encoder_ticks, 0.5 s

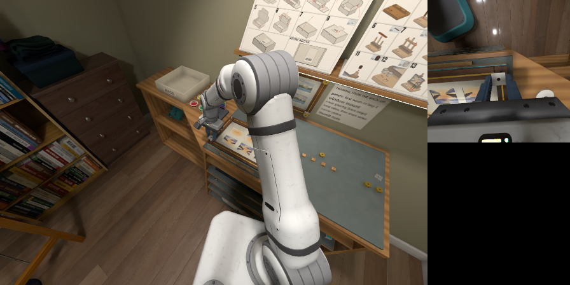R joints -38 37 98 -1 45 56, 498 344 909, 0 -1 -100, 30 95 -1, 27. Torso joints 501. Base. Camera -4 174 1526, 59 19 -78, 30 -95 0
1613,2468,3166,2042,2563,2688,27,501,0,0,2048

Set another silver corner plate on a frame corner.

1611,2483,3161,2045,2550,2689,17,501,0,0,2048
